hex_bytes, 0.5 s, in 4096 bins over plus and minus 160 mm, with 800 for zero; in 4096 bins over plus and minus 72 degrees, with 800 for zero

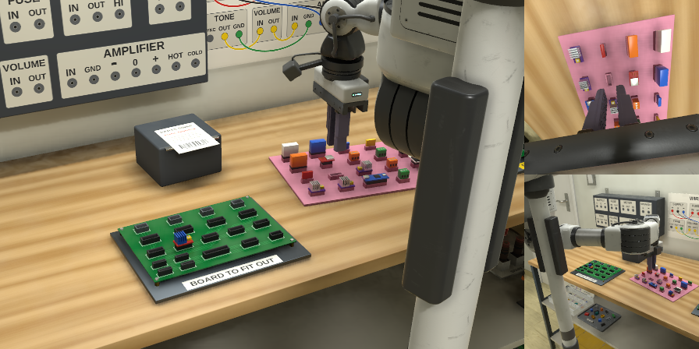R 136 553 1169, 0 100 -1, -38 1 93, 16. Base. Camera 628, 1 47 88, 100 -2 0

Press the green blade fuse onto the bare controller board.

2CDA408297FE80383ADB8800800800
